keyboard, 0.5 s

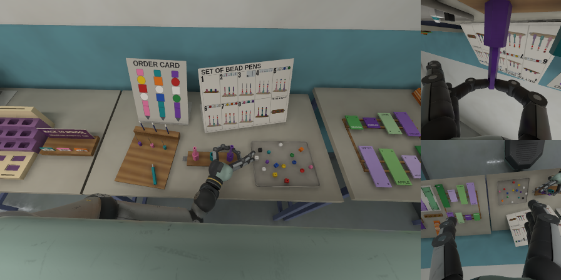R 511 227 253, 0 100 0, -100 0 4, 126, tips 0 -75 145, 23 74 147, 0 74 147, -23 74 147. L 87 648 357, 46 -2 89, -89 -1 46, 8, tips 0 15 128, 23 -91 139, 0 -11 130, -23 -83 143. Base. Head 2 59. Camera 763, 0 85 52, 100 0 0

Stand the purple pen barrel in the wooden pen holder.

L> f8 x8 middle 0 1 0
